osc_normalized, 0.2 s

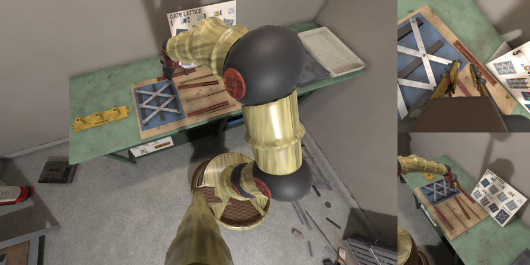R 633 325 119, 45 24 -86, 83 -46 31, 32. Base. Camera 31 191 714, 36 -2 -93, -6 -100 0

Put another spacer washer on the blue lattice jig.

[0.160, -0.243, -0.002, 0.011, -0.018, -0.098, 0.52, 0.000, 0.000, 0.000]
